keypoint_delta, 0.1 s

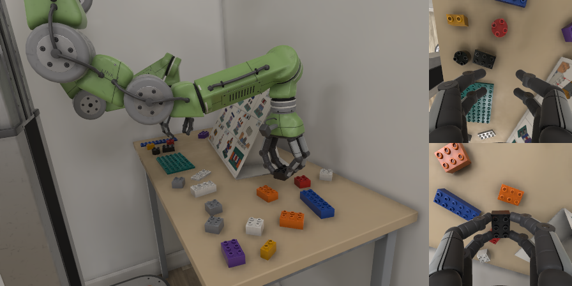R 155 296 664, 1 100 0, -74 1 67, 24, tips 18 -19 145, 18 21 146, -18 21 146, -18 -20 146. L -164 288 1060, 0 100 0, 87 0 50, 50, tips 18 33 147, 18 -33 147, -18 -33 147, -18 33 147. Base. Camera 363, -2 31 95, 100 8 0

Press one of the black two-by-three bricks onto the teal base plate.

R447499515485499508509499491t500532481i500454470m500455471r500545471 L493500501497501513503501488t500500500i500500500m500500500r500500500 B500500500
